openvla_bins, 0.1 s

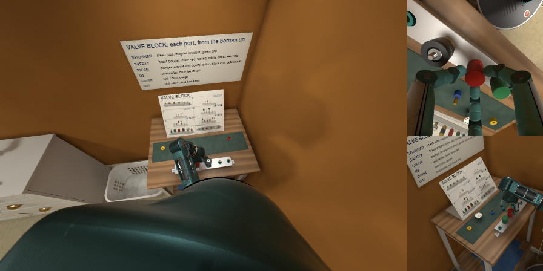R -40 158 800, 0 54 84, -96 23 -15, 33, tips 0 -26 152, 22 12 152, -21 12 152. Base. Head 20 57. Camera 844, 0 -54 -84

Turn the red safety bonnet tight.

128 128 128 128 104 92 65 128 127 128 129 128 128 126 128 128 128 128 128 128 128
